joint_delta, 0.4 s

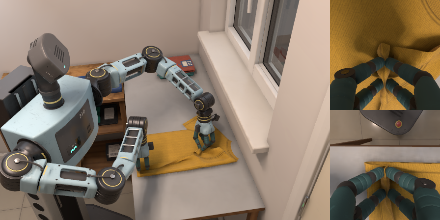R joints 68 -17 -96 85 -113 95 163, 274 157 26, 6 -9 -99, -50 86 -11, 0, tips 18 -7 132, 19 8 131, -19 11 131, -19 -6 132. L joints 86 71 -105 94 -85 62 -8, 483 363 26, 10 -18 -98, 87 -45 17, 0, tips 18 7 131, 19 -8 131, -19 -9 132, -19 8 132. Torso joints 649. Base. Camera 739 -652 1119, -30 70 -65, 93 37 -3

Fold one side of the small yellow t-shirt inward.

R495502505499502490495500t500495497i500502496m500500496r500496496 L505500496509481514517500t501506498i500498497m500499496r500502496 B500500500
